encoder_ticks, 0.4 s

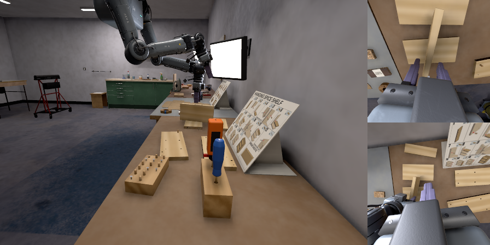R joints 14 5 -36 100 1 -87 31, 519 -38 1196, 42 4 -90, 9 -100 0, 0. L joints 16 2 -20 70 -51 -81 53, 451 87 1026, 0 0 -100, -28 -96 0, 45. Torso joints 781. Base. Camera 414 -1145 1227, -4 96 -28, 100 5 2
2213,2108,1641,3183,2055,1061,2397,0,2224,2065,1817,2849,1470,1122,2656,45,781,0,0,2048

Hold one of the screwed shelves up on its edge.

2213,2108,1641,3183,2055,1061,2397,0,2242,2083,1778,2814,1481,1166,2674,45,780,0,0,2048
